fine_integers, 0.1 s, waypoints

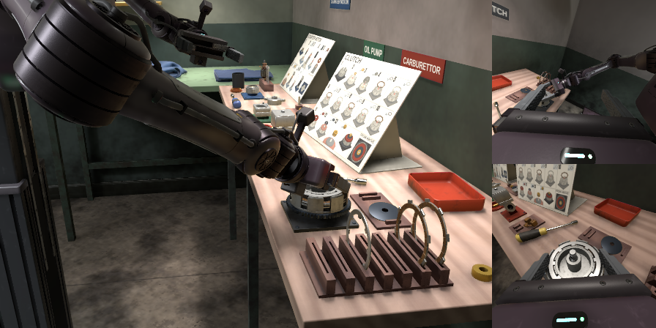R 529 -134 46, 61 60 -52, 71 -71 1, 97. L 344 85 271, 27 -96 -7, -93 -28 25, 110. Base. Camera 284 -906 388, 12 93 -36, 99 -13 -1
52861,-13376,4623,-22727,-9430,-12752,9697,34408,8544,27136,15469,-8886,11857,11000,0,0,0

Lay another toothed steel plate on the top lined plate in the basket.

52888,-13178,4623,-22732,-9425,-12748,10997,34415,8574,27098,15464,-8897,11864,11000,45,-5,-8
